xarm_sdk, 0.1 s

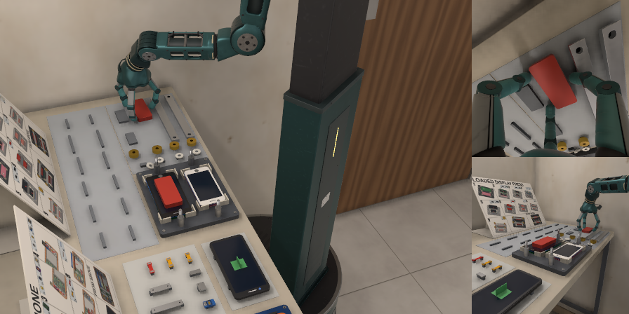R 398 161 17, 0 0 -100, -100 -1 0, 72, tips 0 -44 152, 38 22 152, -39 22 153. Base. Camera -661 1200 1030, 43 -64 -63, -82 -58 3
arm.set_servo_cartesian([398.2, 161.2, 17.0, 180.0, -0.1, -89.4])
arm.set_gripper_position(415)
arm.move_thumb(0.0, -44.5, 152.3)
arm.move_index(38.2, 22.0, 152.4)
arm.move_middle(-38.7, 22.3, 152.7)
base.move(0.0, 0.0, 0.0)

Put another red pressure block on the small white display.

arm.set_servo_cartesian([398.3, 161.2, 17.1, 180.0, -0.1, -89.4])
arm.set_gripper_position(403)
arm.move_thumb(0.0, -44.0, 152.2)
arm.move_index(34.1, 20.0, 152.4)
arm.move_middle(-38.7, 22.7, 152.6)
base.move(0.3, 0.0, 0.0)
